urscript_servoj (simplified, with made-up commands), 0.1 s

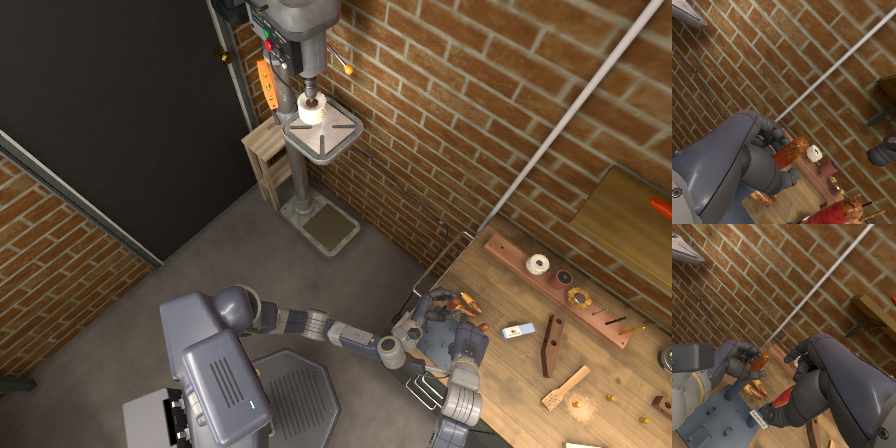R joints 30 91 -56 80 82 -67 3, 598 -42 267, 24 25 -94, 66 67 34, 47, tips 15 4 124, 15 89 125, 6 43 74, -10 40 66, -22 39 60. L joints -17 42 -24 84 -54 -75 140, 659 39 179, 96 -25 -14, -25 -97 0, 31, tips 15 -24 125, 21 -70 126, 4 -70 125, -12 -70 122, -28 -74 110. Torso joints 519. Base. Camera 252 -101 1295, 14 41 -90, 93 -36 -1
right: servoj([0.5314, 1.5958, -0.9721, 1.3935, 1.4361, -1.1673, 0.0463])
right: rq_move(130)
right: set_thumb([0.015, 0.004, 0.124])
right: set_index([0.015, 0.089, 0.125])
right: set_middle([0.006, 0.043, 0.074])
right: set_ring([-0.010, 0.040, 0.066])
right: set_little([-0.022, 0.039, 0.060])
left: servoj([-0.2995, 0.7275, -0.4262, 1.4613, -0.9471, -1.3168, 2.4492])
left: rq_move(172)
left: set_thumb([0.015, -0.024, 0.125])
left: set_index([0.021, -0.070, 0.126])
left: set_middle([0.004, -0.070, 0.125])
left: set_ring([-0.012, -0.070, 0.122])
left: set_little([-0.028, -0.074, 0.110])
set_torso([0.519])
set_base([0.000, 0.000, 0.0000])

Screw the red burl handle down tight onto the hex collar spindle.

right: servoj([0.5314, 1.5959, -0.9723, 1.3946, 1.4356, -1.1672, 0.0472])
right: rq_move(129)
right: set_thumb([0.014, 0.004, 0.124])
right: set_little([-0.021, 0.039, 0.060])
left: servoj([-0.3436, 0.7687, -0.4223, 1.3950, -1.0070, -1.4047, 2.4994])
left: rq_move(196)
left: set_thumb([0.015, -0.029, 0.125])
left: set_index([0.021, -0.064, 0.126])
left: set_middle([0.004, -0.066, 0.125])
left: set_ring([-0.012, -0.065, 0.122])
left: set_little([-0.028, -0.070, 0.110])
set_base([0.000, 0.000, 0.0003])
